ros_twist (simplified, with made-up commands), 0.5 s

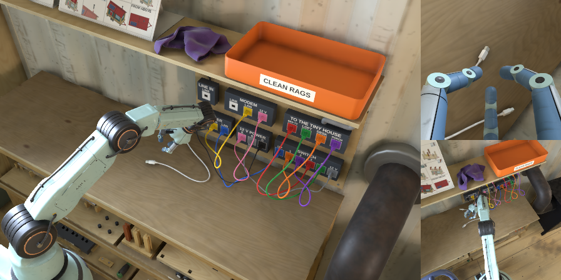R 573 -34 127, -16 61 -77, 88 45 18, 29, tips 0 -22 147, 19 11 147, -19 11 147. Base. Camera -338 -801 1298, 61 38 -70, 52 -85 0

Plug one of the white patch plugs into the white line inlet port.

twist: {linear: {x: -0.024, y: 0.045, z: -0.110}, angular: {x: 0.39, y: -0.09, z: 0.44}}
gripper: {position: 0.028}
thumb: {thumb_x: 0.000, thumb_y: 0.000, thumb_z: 0.000}
index: {index_x: 0.000, index_y: 0.000, index_z: 0.000}
middle: {middle_x: 0.000, middle_y: 0.000, middle_z: 0.000}
cmd_vel: {linear: {x: 0.000, y: 0.000}, angular: {z: 0.000}}
